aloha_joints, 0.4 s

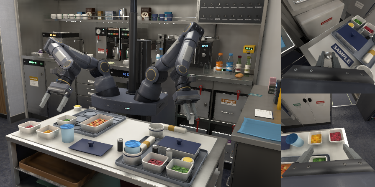R joints 20 54 54 95 72 -60 80, 637 -120 107, 69 -6 -72, -9 -100 0, 101. L joints 72 20 50 113 81 -33 85, 462 506 100, 51 43 -74, 65 -76 0, 21. Torso joints 523. Base. Camera 1530 689 491, -90 -36 -26, -38 93 2
[1.259, 0.356, 0.874, 1.964, 1.406, -0.570, 1.484, 0.19, 0.350, 0.934, 0.948, 1.663, 1.262, -1.042, 1.401, 0.92, 0.523, 0.000, 0.000, 0.000]

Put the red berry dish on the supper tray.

[1.129, 0.365, 0.970, 2.105, 1.330, -0.670, 1.593, 0.15, 0.411, 0.977, 0.929, 1.495, 1.277, -0.926, 1.215, 0.92, 0.523, 0.000, 0.000, 0.000]
